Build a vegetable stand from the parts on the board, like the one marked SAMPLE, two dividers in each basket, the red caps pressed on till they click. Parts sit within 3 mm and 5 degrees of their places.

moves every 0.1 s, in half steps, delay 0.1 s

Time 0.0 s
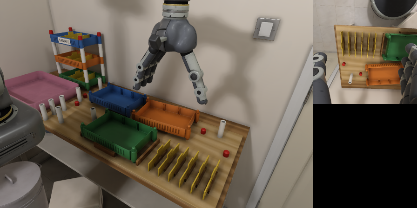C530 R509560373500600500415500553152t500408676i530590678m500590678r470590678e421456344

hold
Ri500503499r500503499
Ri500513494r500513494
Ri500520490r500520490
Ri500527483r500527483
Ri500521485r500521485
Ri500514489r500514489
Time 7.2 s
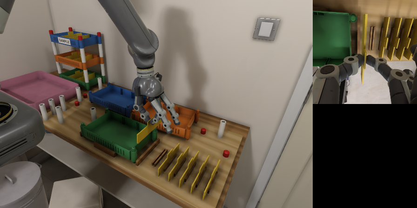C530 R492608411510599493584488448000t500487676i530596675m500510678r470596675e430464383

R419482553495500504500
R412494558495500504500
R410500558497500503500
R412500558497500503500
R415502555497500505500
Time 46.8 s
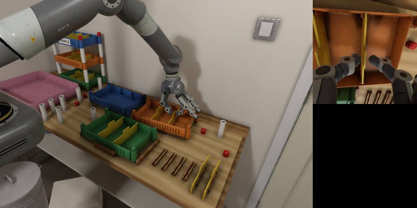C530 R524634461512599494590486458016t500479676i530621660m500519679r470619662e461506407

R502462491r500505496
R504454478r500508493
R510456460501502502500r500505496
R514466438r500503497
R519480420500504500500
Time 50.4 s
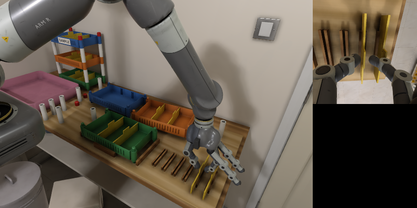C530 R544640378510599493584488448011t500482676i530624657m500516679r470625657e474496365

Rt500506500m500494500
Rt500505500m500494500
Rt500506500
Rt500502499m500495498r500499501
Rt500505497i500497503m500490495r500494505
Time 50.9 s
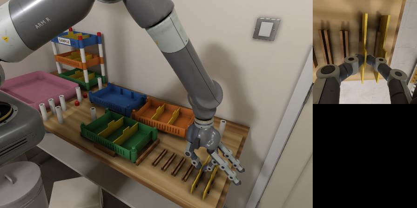C530 R544639378510599493584488448000t500487677i530624657m500511680r470625657e474496365

Ri500492507m500489494r500493506
Rt500507497i500491507m500489495r500492506
Ri500490508r500492506
R500492500i500492506r500492506
R500478500i500492505r500492505
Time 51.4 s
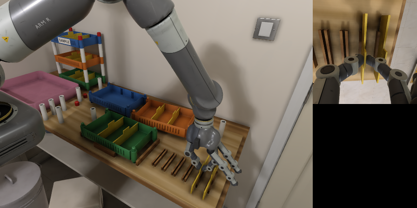C530 R543640378510599493584488448000t500487676i530614666m500510678r470614665e474496365

R500460500i500496503r500492505
R498446501i500496502r500492505e479468485
R495440505i500496503r500492505
R489438513i500497502r500492505
R479446529i500497501r500493504
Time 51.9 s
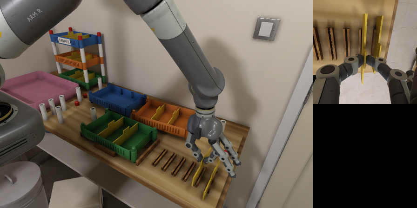C530 R543627379511599493584487448000t500487676i530606671m500510678r470602673e467487363

R466458543i500502499
R456466558499500502500
R447470571
R441470579
R439470579499502502500
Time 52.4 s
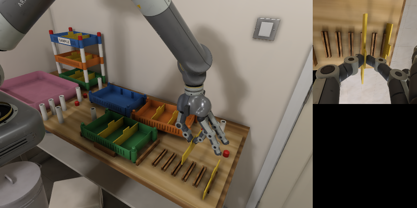C530 R531616394510599493584488448000t500487676i530606672m500510678r470597676e457478372

R439470579
R439470579499500502500e464480529
R439472579e466482526
R439474579e466486528
R438476582499500502500e469490529
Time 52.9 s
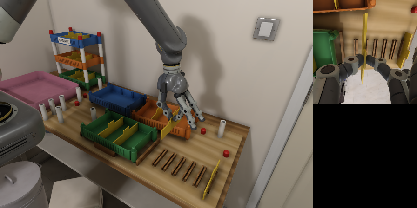C530 R514607416509599492584488447000t500487676i530606672m500510678r470597676e447472380

R438480582e473494530
R438484582499500502500
R436490582
R436496584
R436498584499500502500
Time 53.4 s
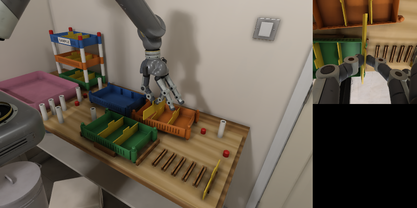C530 R496603439508599490584489447000t500487676i530606671m500510678r470597676e439472390

R438498584
R438500584
R436500582501500502500
R436500582e488520541
R436500582499500502500e489524542
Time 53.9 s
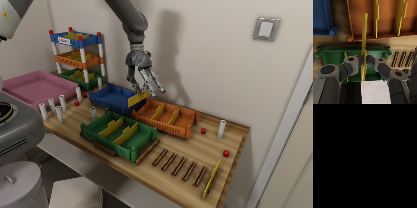C530 R478603463506599490584489447000t500487676i530606671m500510678r470597676e434476402

R436500584e484526546
R436500584e482528547
R436500582e480530547
R438500582501500502500e478534550
R436500582e479538551
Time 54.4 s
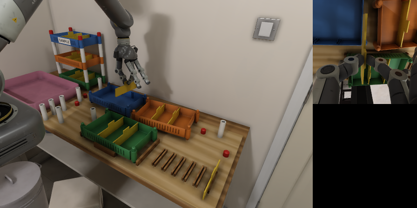C530 R462603484505599488584489447000t500487676i530606671m500510678r470597676e430482413

R436502584498500501500e477542552
R436502582e475548553
R441502579501500502500
R445502571
R456508558
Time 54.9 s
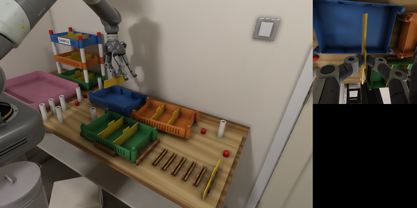C530 R444603507504599487584490447000t500487676i530606671m500510678r470597676e423495427

R466520543
R479534529500502500500
R488544518
R496546507
R498540501
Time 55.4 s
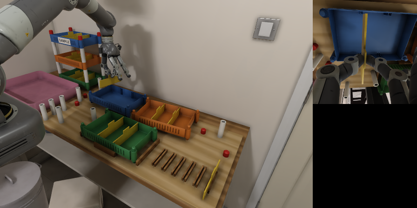C530 R436612518503599486584490447000t500487676i530606671m500510678r470597676e419509437

R500526500
hold
hold
hold
hold
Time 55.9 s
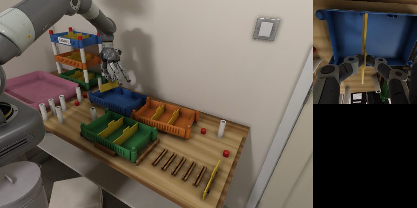C530 R436616518503599487584490447000t500487676i530606671m500510678r470597676e419510437

hold
R498508501499498498500
R498516499497498497500
R498520501497500497500
R500518500499500498500
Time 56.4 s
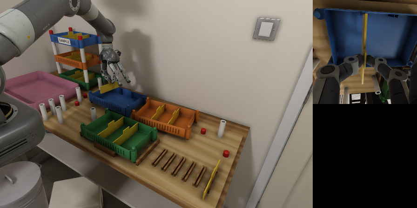C530 R435619518505599485584488447000t500487676i530606671m500510678r470597676e418512438

R500514500
R500512500
R500510500
R500508500
R502506501
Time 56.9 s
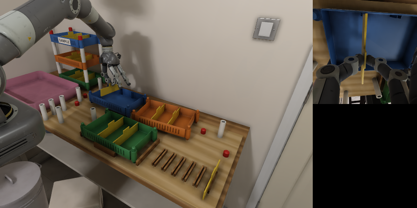C530 R435623518506599485584487448000t500487676i530606671m500510678r470597676e418514439

R503504503502500499500
R501504502503500497500
R498506499505500496500
R497506497507500496500
R499506496507500496500
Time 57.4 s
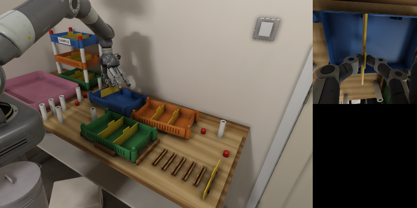C530 R435624519508599489584487447000t500487676i530606671m500510678r470597676e417512438

R499508496505500496500
R497508497505500496500
R498510499
R499512498
R499522498
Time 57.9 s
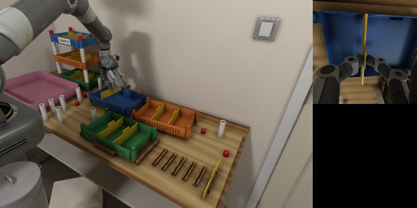C530 R435627518510599493584487447000t500487676i530606671m500510678r470597676e417510438

R499526498
R499528498
R499526498
R500520500
R500512500
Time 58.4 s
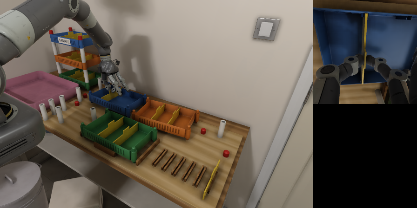C530 R435634518510599493584487447000t500487676i530606671m500510678r470597676e417514439

hold
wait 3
Rt500504498i500501499m500495498
Rt500501500i500501500m500499500
Rt500498500i500501500m500501500
Rt500497500m500502500
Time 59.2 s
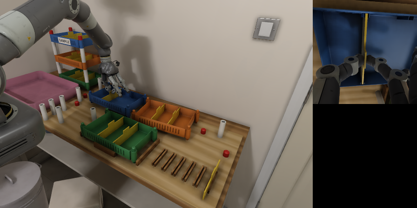C530 R435635518510599493584487447001t500487676i530605672m500511679r470597676e417514439

Rt500496500m500503500
Rt500492500i500505497m500508500r500508496
Rt500494500i500507495r500516491
Ri500513490m500504499r500520487
Ri500512490r500516488
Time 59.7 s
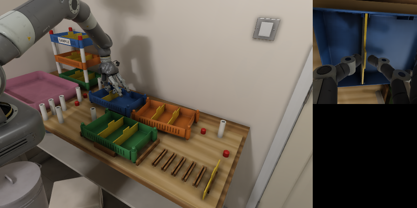C530 R435635518510599493584487447015t500480676i530611668m500518679r470608670e417514439

Ri500510492r500512490
R500490500i500507494r500508493e508496498
R500476500
R507462494
R514454482r500501499
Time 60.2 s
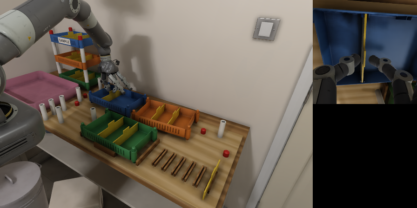C530 R435631517510599493584487447016t500479676i530624658m500518678r470623658e418511438

R526456468t500501500r500501499
R539464452
R549476439
R561488427
R565496420
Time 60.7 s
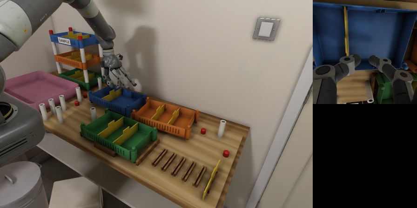C530 R445622505510599493584488447016t500480676i530624657m500518678r470624657e424497428

R565500420e540464456
R565500420
R565500420
R565500420
R565500420
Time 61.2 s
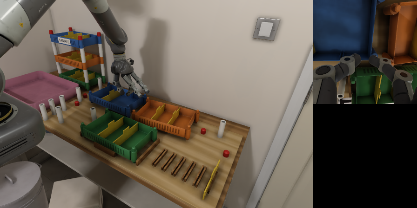C530 R463622482510599493584488447015t500480676i530624657m500518678r470624657e433487416

R565500420
R565500420
R565500420e533484454
R565500420500500500500
R565500420
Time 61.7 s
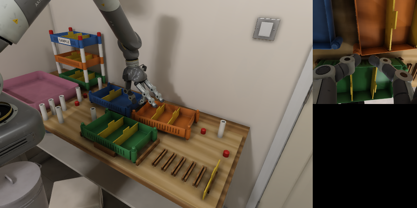C530 R482622460510599493584488447015t500480676i530624657m500518678r470624657e441482403

R565500420
R565502420
R567500419
R565500420
R565502420e533500454
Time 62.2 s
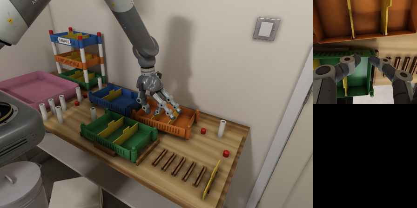C530 R500622437510599493584488447015t500480676i530624657m500518678r470624657e449480392

R565504420500498500500e535504453
R565506420e533506455
R563506420e532508458
R563508420e532510458
R565508420e532514458
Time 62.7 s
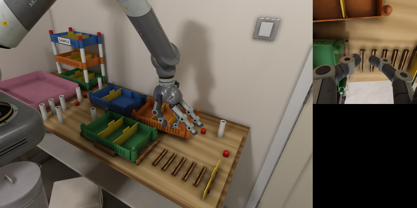C530 R518623415510599493584488448015t500480676i530624657m500518678r470624657e459482379

R567508419e530516458
R565506422e529518457
R563506420e531520454
R563508420
R565510420
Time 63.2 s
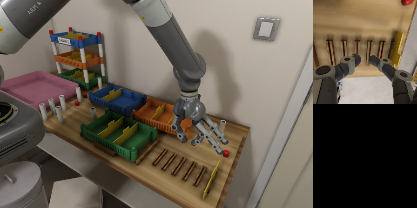C530 R536626392510599493584488448015t500480676i530624657m500518678r470624657e467487366

R562510425
R554512433
R543512447
R531514462
R517512479
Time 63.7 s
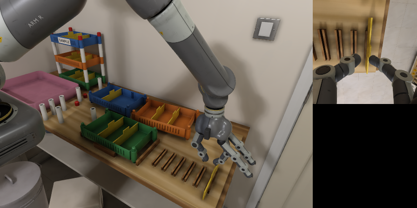C530 R551629374510599494584488448015t500480676i530624657m500518678r470624657e474495357

hold
hold
hold
hold
R500518500
